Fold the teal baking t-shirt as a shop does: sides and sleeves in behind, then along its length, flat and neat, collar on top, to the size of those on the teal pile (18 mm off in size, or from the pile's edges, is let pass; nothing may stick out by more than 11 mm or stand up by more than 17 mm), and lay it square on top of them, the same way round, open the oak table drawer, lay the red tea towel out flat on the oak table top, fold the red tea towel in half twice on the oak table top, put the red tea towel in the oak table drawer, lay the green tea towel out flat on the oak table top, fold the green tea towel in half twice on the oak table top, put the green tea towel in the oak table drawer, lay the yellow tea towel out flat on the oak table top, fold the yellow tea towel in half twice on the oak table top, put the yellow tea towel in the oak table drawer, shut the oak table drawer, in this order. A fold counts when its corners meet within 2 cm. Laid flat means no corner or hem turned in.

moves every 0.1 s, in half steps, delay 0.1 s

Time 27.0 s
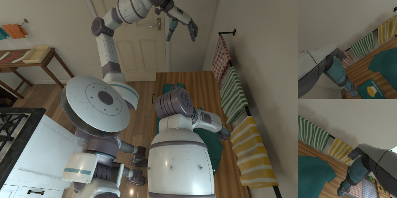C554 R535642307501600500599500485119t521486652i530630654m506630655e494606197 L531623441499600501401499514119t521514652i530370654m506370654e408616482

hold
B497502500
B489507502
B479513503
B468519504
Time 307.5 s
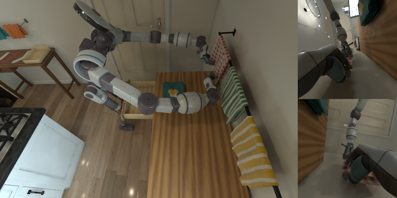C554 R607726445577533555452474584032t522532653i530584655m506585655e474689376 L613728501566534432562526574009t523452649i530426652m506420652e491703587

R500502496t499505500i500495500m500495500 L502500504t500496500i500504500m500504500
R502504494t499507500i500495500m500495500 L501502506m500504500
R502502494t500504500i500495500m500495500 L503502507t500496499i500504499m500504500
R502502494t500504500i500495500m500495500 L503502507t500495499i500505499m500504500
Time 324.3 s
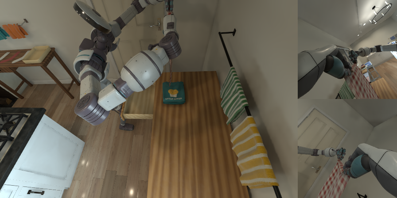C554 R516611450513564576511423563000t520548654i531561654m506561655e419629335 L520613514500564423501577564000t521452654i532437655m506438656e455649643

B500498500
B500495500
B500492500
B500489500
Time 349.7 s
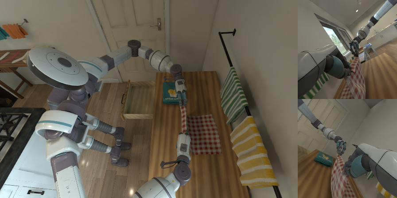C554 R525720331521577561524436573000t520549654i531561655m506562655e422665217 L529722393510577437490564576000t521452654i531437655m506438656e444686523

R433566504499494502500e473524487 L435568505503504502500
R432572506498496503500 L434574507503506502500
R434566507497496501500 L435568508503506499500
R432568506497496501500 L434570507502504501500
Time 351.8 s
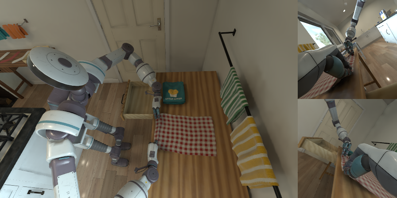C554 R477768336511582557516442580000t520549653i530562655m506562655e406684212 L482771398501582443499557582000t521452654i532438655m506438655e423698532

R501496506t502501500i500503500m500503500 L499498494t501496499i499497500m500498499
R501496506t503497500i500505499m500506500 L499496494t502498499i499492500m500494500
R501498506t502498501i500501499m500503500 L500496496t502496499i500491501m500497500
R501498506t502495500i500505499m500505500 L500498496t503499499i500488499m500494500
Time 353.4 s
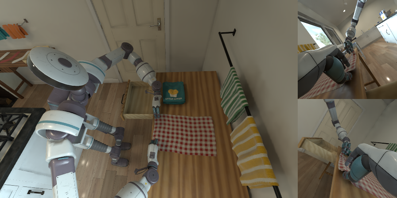C554 R477767333511582557516442580023t521536653i530580655m506580655e403683211 L482770401501582443499557582023t521464653i530420654m506420654e421696534

R498496477497500501500t500499500i500501500m500501500 L504496524502498501500
R498490484496504502500t501500500i500499500m500500499 L502492516504496500500t500502500i500499500m500499500
R499474490493508503500t500499500i500501500m500501500e487468491 L500474512506492502500
R498452492489510502500 L499450509509490501500m500499500
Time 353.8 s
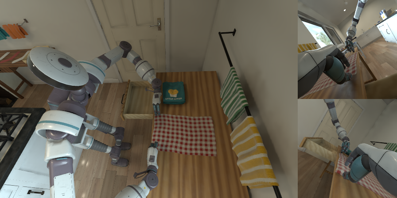C554 R477766327512582555517443581024t521536653i530581655m506580654e399680209 L482769406502583444497556583025t521465653i530419654m506419654e419694536

R499434494487512501500t500498500i500502500m500502500 L497434505512488500500
R498430496488512504500t500499500i500500501m500501500 L498430503512488500500t500501500i500499500m500499500
R501442498490514505500t500498500i500501500m500501500 L499440502511484502500m500499500
R504458500490520505500t500500499 L503456499509480504500m500499500
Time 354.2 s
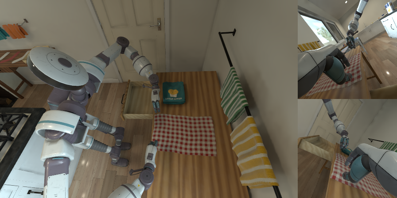C554 R477754326514587547526451583027t521534653i530582655m506582654e394670207 L482757408506587451490549586027t521466653i530419654m506418654e415684539

R506472502491524506500t500499500m500501500 L507470497507476504500
R512480503492522505500i500501500 L513476494507476504500
R515484503493522503500e516456505 L516480494505478503500
R512488500496516502500e509470504 L513484494503486502500
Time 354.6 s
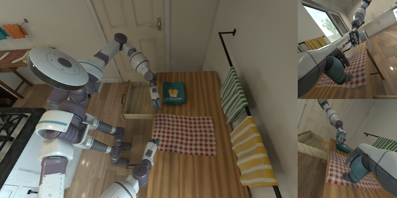C554 R478747326518590539541457581028t521534653i530582655m506582654e393661206 L484750408510590459474543587028t521466653i530418654m505417654e413677541

R506494499e502490501 L504492498502494501500
Re497508501
Re494512498
Re492512497
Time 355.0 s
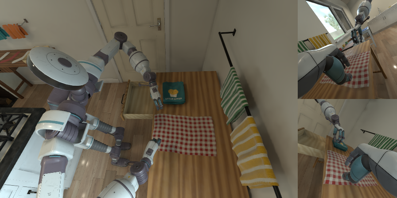C554 R480745326519591536547459578029t521533653i530582655m506583654e394658207 L486748407512591461468541585028t521466653i530418654m505417654e414675541

Re491514496
Re491520499
Re491520499
Re491518499
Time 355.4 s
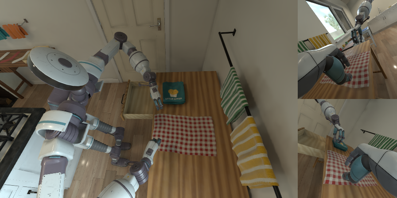C554 R480745326519591536546459578029t521533653i530582655m506583654e392662206 L486747407512591461468541585028t521466653i530418654m505417654e414674541

Re491514496 L500502500
R499502502e491516496
Re493520500
Re491518499
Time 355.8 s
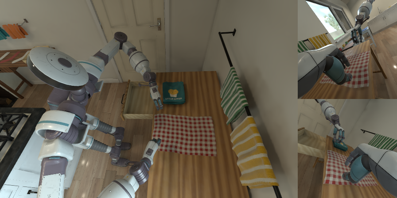C554 R480745326519591536546459578029t521533653i530582655m506583654e391664206 L486748407512591461468541585028t521466653i530418654m505417654e414675541

Re489520498
hold
Re493518500
hold
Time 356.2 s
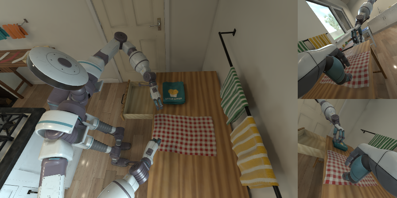C554 R480745326519591536547459578029t521533653i530582655m506583654e388669205 L486748407512591461468541585028t521466653i530418654m505417654e414675541

Re489518498
hold
Re491516499
Re491516499
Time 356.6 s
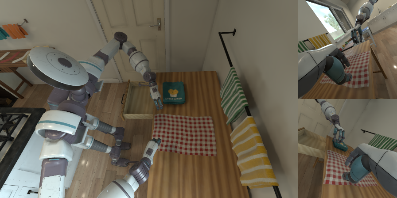C554 R480745326519591536547459578029t521533653i530582655m506583654e387671205 L486748407512591461468541585028t521466653i530418654m505417654e414675541

Re491516499
Re491516499
Re491516499
Re493516500
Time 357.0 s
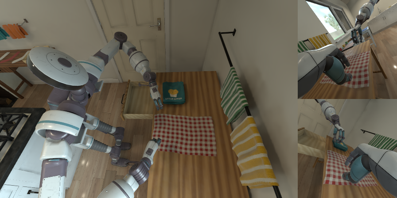C554 R480745326519591536547459578029t521533653i530582655m506583654e385676205 L486748407512591461468541585028t521466653i530418654m505417654e414675541

Re493516500
Re493514500
Re493514500
Re492520502
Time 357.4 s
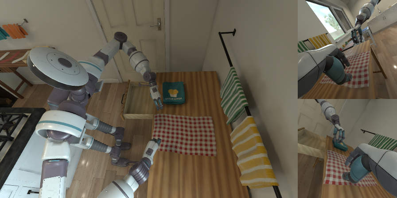C554 R480745326519591536547459578029t521533653i530582655m506583654e384678205 L486748407512591461468541585028t521466653i530418654m505417654e414675541

hold
R500500500e493518503
Re492518502
Re492518502
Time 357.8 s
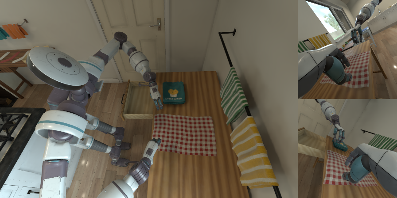C554 R480745326519591536546459578029t521533653i530582655m506583654e383682206 L486748407512591461468541585028t521466653i530418654m505417654e414675541

Re493518503
Re493518503
Re493518503
Re493520503
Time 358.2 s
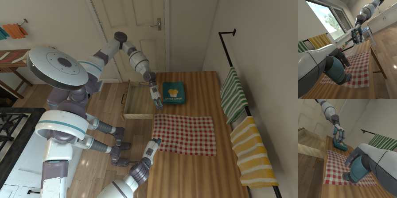C554 R480745326519591536547459578029t521533653i530582655m506583654e381686206 L486748407512591461468541585028t521466653i530418654m505417654e414674541

Re492524505
Re492522505
Re492522505
Re492522505
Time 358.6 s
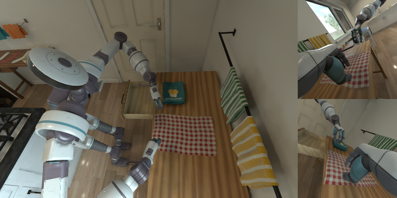C554 R480745326519591536547459578029t521533653i530582655m506583654e379690207 L486747407512591461468541585028t521466653i530418654m505417654e414675541

Re491526506
Re490528508
R500500500e490530508
Re490530508
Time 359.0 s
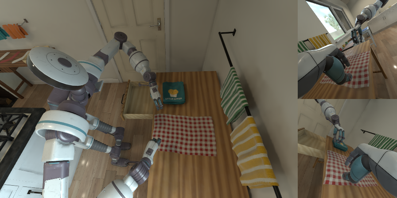C554 R480745326519591536547459578029t521533653i530582655m506583654e376697208 L486747407512591461468541585028t521466653i530418654m505417654e414675541

Re489534510
Re488536511
Re489540514
Re489540514
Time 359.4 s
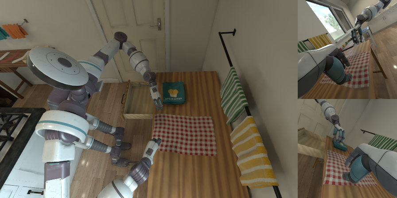C554 R480745326519591536547459578029t521533653i530582655m506583654e375703210 L486747407512591461468541585028t521466653i530418654m505417654e414675541

R502500501e490540515 L501500498i500499500
R507498500497506501500e498526511 L507498497502494501500
R512494500496510502500 L512494496503490502500
R514492500496512502500 L513490494503490502500
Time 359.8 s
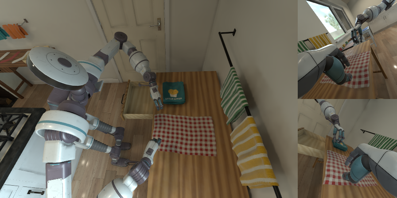C554 R481745326520592535549460577029t521533653i530582655m506583654e373711213 L487747407513592462465540585029t521466653i530417654m505417654e415674540

R514492500496512502500 L512490493502490501500e502512497
R513492501497512501500 L513490494502488501500e494530498
R511494502497508501500 L513494499502490501500e491534499
Le493522500
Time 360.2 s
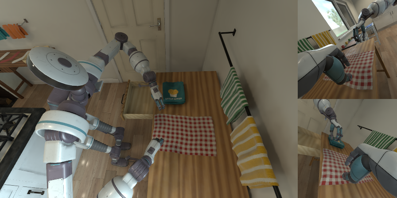C554 R484743325521593532555462574029t521533653i530582655m506583654e375711213 L489746406514592465459538583029t521466653i530417654m505417654e415677540

R502498501500502500500 L502498501501498498500e493514500
R500500500 Le491520499
hold
L498502499e494518498
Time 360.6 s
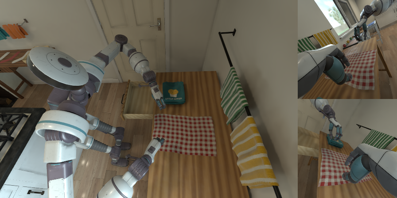C554 R484743326521593531557463573029t521533653i530582655m506583654e375712214 L490745406515593466457537582029t521466653i530417654m505417654e413682540

Le490522501
L500502500
Le493516500
Le489526498
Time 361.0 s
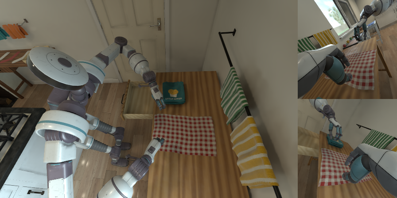C554 R484743326521593531557463573029t521533653i530582655m506583654e375712214 L490745406515593466457537582029t521466653i530417654m505417654e412685540

hold
Le492522497
Le489526498
Le491528496
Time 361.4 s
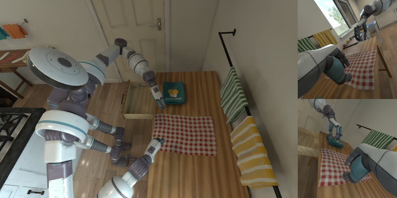C554 R484743326521593531557463573029t521533653i530582655m506583654e375712214 L490745406515593466457538582029t521466653i530417654m505417654e410691539

Le491524496
Le492526495
Le489528495
Le489530495
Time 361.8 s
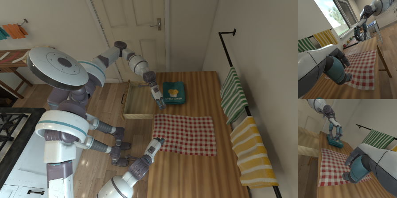C554 R484743326521593531557463573029t521533653i530582655m506583654e375712214 L490745406515593466457537582029t521466653i530417654m505417654e408695539

Le487532494
Le488534492
L500500500e487538491
Le486540489
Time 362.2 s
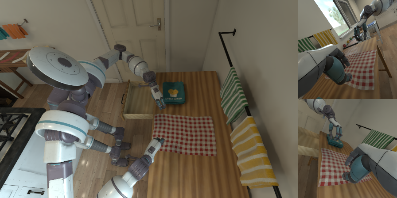C554 R484743326521593531557463573029t521533653i530582655m506583654e375712214 L490745406515593466457538582029t521466653i530417654m505417654e405704537

Le484544487
Le485544486
Le485548483
Le483550482
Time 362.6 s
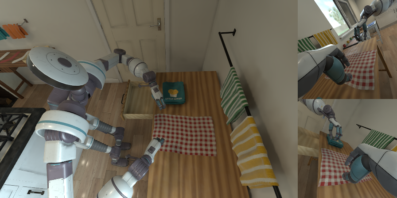C554 R484743326521593531557463573029t521533653i530582655m506583654e375712214 L490745406515593466457538582029t521466653i530417654m505417654e403711535

L499502502e482554476
Le481556474
L500500500e483558470
Le486558467
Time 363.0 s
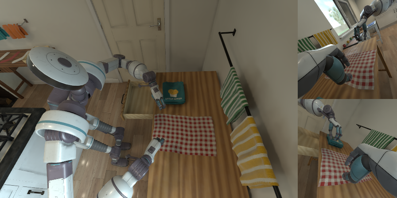C554 R484743326521593531557463573029t521533653i530582655m506583654e375712214 L490745406516593466457538582029t521466653i530417654m505417654e398725528

Le485560464
L500500500e485560460
Le487560458
Le487558454
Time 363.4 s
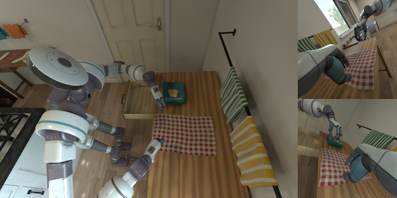C554 R484743326521593531557463573029t521533653i530582655m506583654e375712214 L490745406516593465457538582029t521466653i530417654m505417654e395738520

Le489558450
L500500500e490558449
Le492556445
Le492554442
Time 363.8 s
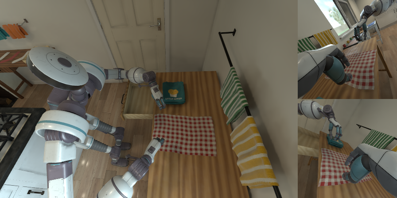C554 R484743326521593531557463573029t521533653i530582655m506583654e375712214 L490745406516593465457538582029t521466653i530417654m505417654e393748511

Le494550439
Le495550437
Le498548437
Le500544433
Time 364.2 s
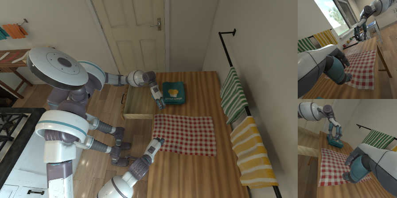C554 R484743326521593531557463573029t521533653i530582655m506583654e375712214 L490745406516592465457538582029t521466653i530417654m505417654e391759498

Le501542432
L500500500e502540430
Le505536429
Le506532428
